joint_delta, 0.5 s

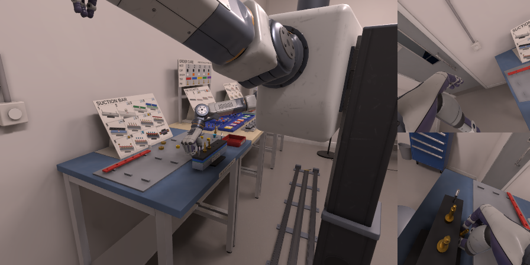R joints 56 34 -78 85 99 -61 -45, 468 -58 874, -24 0 -97, 3 100 0, 4, tips 15 32 124, 16 58 126, 7 43 69, -10 40 61, -21 39 55. L joints 157 73 -101 122 98 -115 70, 353 353 1378, 0 0 -100, -88 -48 0, 96, tips 15 12 123, 21 -106 124, 4 -106 125, -13 -107 122, -28 -104 102. Torso joints 783. Base. Camera -115 624 1257, 62 -74 -28, -77 -64 1

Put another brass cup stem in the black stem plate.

R536522519555508466553496t501509497i502489497m500500495r500501497l500501497 L500501500500500500500500
